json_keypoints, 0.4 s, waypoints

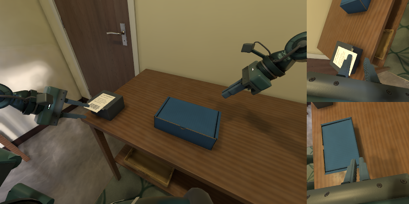R 545 -116 161, 13 53 -84, 98 -18 4, 8. L 350 369 111, 62 -41 -66, -73 0 -68, 31. Base. Head 18 39. Camera 111 26 421, 74 23 -63, 30 -95 0
{"right": {"points": [529.5, -179.9, 262.1, 531.0, -113.8, 160.9, 558.9, -118.9, 162.0]}, "left": {"points": [275.7, 418.4, 190.5, 331.9, 368.9, 93.4, 369.0, 369.0, 128.1]}, "base": [0.0, 0.0, 0.000], "head": [0.306, 0.680]}

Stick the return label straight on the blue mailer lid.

{"right": {"points": [529.9, -179.6, 262.3, 530.9, -113.7, 161.0, 559.6, -119.0, 162.0]}, "left": {"points": [254.8, 453.3, 181.2, 315.5, 402.3, 87.6, 348.9, 397.6, 125.6]}}
